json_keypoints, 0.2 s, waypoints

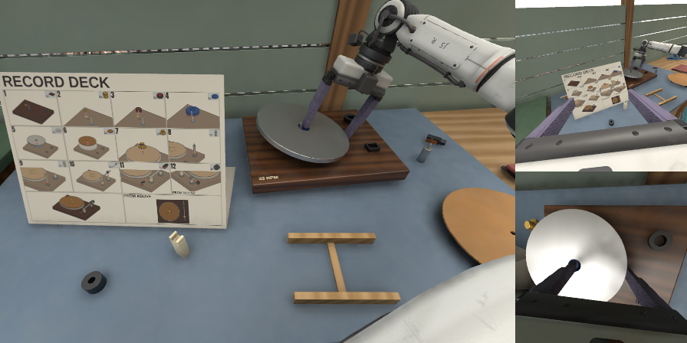R 539 -441 83, 13 30 -95, -33 -89 -32, 118. L 328 280 348, 65 -67 -35, -71 -70 3, 128. Base. Head -26 44. Camera 144 -37 431, 65 -32 -69, -44 -90 0
{"right": {"points": [523.8, -476.8, 196.1, 562.2, -380.0, 104.8, 515.9, -502.4, 60.2]}, "left": {"points": [249.8, 361.0, 389.6, 275.3, 228.0, 350.1, 380.5, 331.9, 345.5]}, "base": [0.0, 0.0, 0.000], "head": [-0.460, 0.761]}

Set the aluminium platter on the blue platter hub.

{"right": {"points": [522.5, -479.5, 195.0, 560.9, -382.4, 105.9, 516.6, -499.0, 59.2]}, "left": {"points": [249.8, 360.9, 389.8, 275.3, 228.0, 350.3, 380.5, 331.9, 345.8]}, "base": [0.0, -0.1, 0.000]}
